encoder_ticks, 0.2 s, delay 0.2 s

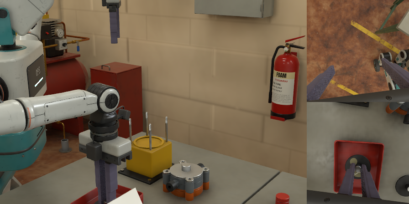R joints 121 74 -118 119 -82 87 -7, 375 -343 27, 0 0 -100, 77 -64 0, 16. L joints 3 136 10 86 136 -102 5, 351 445 296, 0 0 -100, 0 -100 0, 128. Torso joints 229. Camera 484 -1299 572, 1 95 -30, 100 -1 -2
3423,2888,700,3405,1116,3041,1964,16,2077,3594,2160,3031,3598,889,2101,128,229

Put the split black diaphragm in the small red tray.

3416,2889,698,3406,1109,3035,1964,34,2076,3594,2160,3031,3598,889,2101,128,229
